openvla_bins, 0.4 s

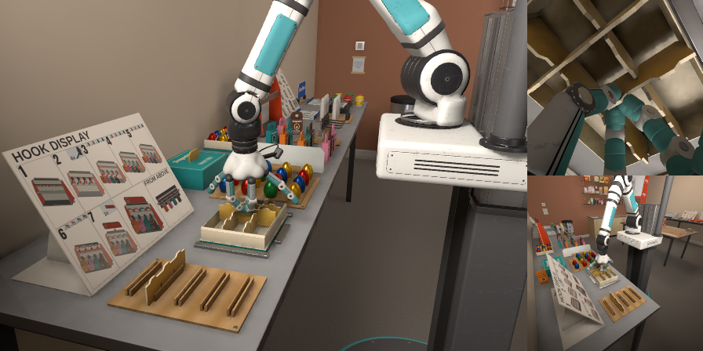R -40 77 1035, 2 92 40, -30 39 -87, 1, tips 0 -6 146, 112 -36 129, 6 8 144, -6 8 144, -112 -36 129. Base. Camera 467, 1 -95 -32

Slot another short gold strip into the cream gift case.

128 133 129 128 128 128 0 128 122 131 128 128 128 133 134 132 123 134 132 128 128 128 128 128 128
